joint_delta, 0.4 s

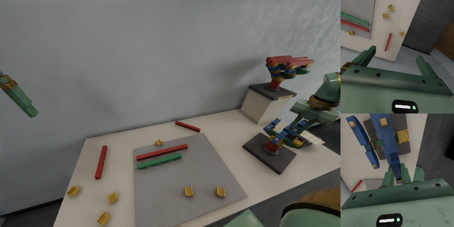R joints 103 108 -90 88 -133 119 22, 246 -672 248, 0 0 -100, -99 -13 0, 19. L joints 140 41 -115 90 162 -119 84, 471 249 441, 0 0 -100, 0 100 0, 110. Torso joints 355. Base. Head -23 38. Camera 139 -34 604, 73 -31 -61, -39 -92 0

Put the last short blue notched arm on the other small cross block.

R509498417436556384484481 L500500500500501500500500
